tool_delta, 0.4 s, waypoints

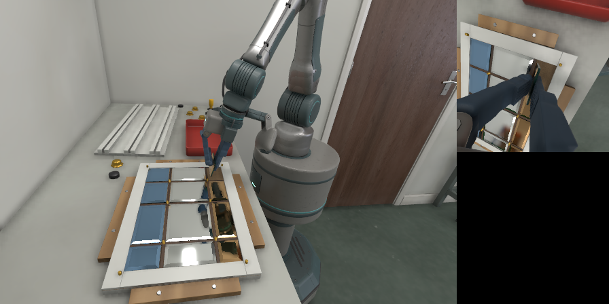R -15 353 573, -26 97 0, 95 26 15, 3. Base. Camera 405, 4 48 88, 100 -8 0

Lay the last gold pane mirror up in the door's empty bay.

R503500500500500500497 B500500500
